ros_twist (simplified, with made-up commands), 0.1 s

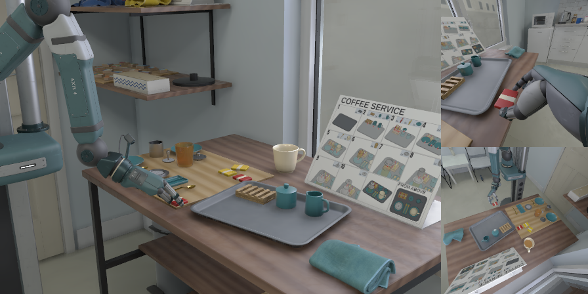R 341 412 79, -10 68 -73, 99 17 1, 33, tips 17 12 125, 14 76 125, 6 45 62. Base. Camera 1436 -123 586, -81 51 -29, 54 84 -2

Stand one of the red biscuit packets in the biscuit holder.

twist: {linear: {x: 0.000, y: 0.000, z: 0.000}, angular: {x: 0.00, y: 0.00, z: 0.00}}
gripper: {position: 0.018}
thumb: {thumb_x: 0.000, thumb_y: 0.000, thumb_z: 0.000}
index: {index_x: 0.000, index_y: 0.000, index_z: 0.000}
middle: {middle_x: 0.000, middle_y: 0.000, middle_z: 0.000}
cmd_vel: {linear: {x: -0.266, y: 0.000}, angular: {z: 0.04}}
